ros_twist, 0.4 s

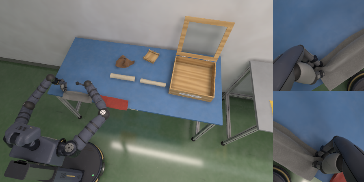R 598 -135 885, -47 14 -87, 88 4 -47, 0, tips 15 39 125, 22 53 126, 4 51 127, -13 49 122, -28 52 109. L 604 122 887, -50 -10 -86, -86 10 50, 0, tips 16 -39 125, 24 -50 126, 4 -48 125, -13 -49 122, -28 -51 110. Base. Camera -43 -752 2341, 46 11 -88, 16 -99 -4

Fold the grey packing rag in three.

right_twist: {linear: {x: 0.000, y: 0.000, z: 0.000}, angular: {x: 0.00, y: 0.00, z: 0.00}}
right_gripper: {position: 0.029}
right_thumb: {thumb_x: -0.001, thumb_y: -0.051, thumb_z: 0.005}
right_index: {index_x: 0.001, index_y: 0.040, index_z: 0.000}
right_middle: {middle_x: -0.001, middle_y: 0.037, middle_z: 0.000}
right_ring: {ring_x: 0.001, ring_y: 0.032, ring_z: 0.000}
right_little: {little_x: 0.003, little_y: 0.029, little_z: -0.001}
left_twist: {linear: {x: 0.000, y: 0.000, z: 0.000}, angular: {x: 0.00, y: 0.00, z: 0.00}}
left_gripper: {position: 0.030}
left_thumb: {thumb_x: -0.002, thumb_y: 0.049, thumb_z: 0.006}
left_index: {index_x: -0.001, index_y: -0.049, index_z: 0.003}
left_middle: {middle_x: 0.001, middle_y: -0.041, middle_z: 0.003}
left_ring: {ring_x: -0.001, ring_y: -0.030, ring_z: 0.000}
left_little: {little_x: 0.006, little_y: -0.028, little_z: -0.001}
cmd_vel: {linear: {x: 0.000, y: 0.000}, angular: {z: 0.000}}
